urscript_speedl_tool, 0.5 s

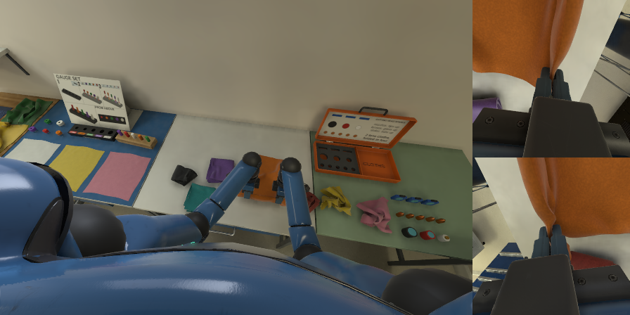R 200 816 272, -5 96 -27, 18 28 94, 6. L 52 817 297, -4 96 -28, -17 -28 -95, 7. Base. Head 10 58. Camera 1688, 0 85 53, 100 0 0

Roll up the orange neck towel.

speedl(in_tool([0.000, 0.005, 0.010, 0.08, 0.00, 0.00]), a=5) # right
rq_move(242) # right
speedl(in_tool([0.000, -0.006, 0.009, -0.08, -0.01, 0.00]), a=5) # left
rq_move(240) # left
set_base([0.000, 0.000, 0.000])
set_head([0.00, 0.00])
